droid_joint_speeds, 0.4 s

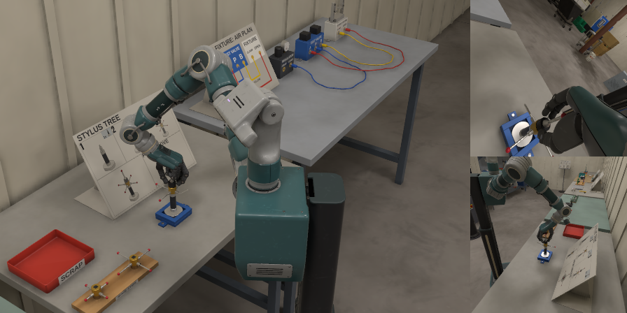R joints -35 130 -7 97 -52 83 0, 332 -460 144, -2 0 -100, -100 -2 2, 24, tips 15 27 124, 23 65 125, 6 68 125, -10 43 56, -22 42 51. Torso joints 770. Base. Camera 73 1217 1314, 3 -84 -54, -100 -4 1

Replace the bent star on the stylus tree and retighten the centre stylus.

[0.26, -0.30, -0.32, -0.33, 0.90, -0.08, 1.15, 0.63, 0.000, -0.010, 0.000, 0.000, 0.009, 0.000, 0.000, 0.004, 0.000, 0.000, -0.003, 0.016, 0.002, -0.006, 0.013, 0.000, 0.000, 0.000, 0.000]
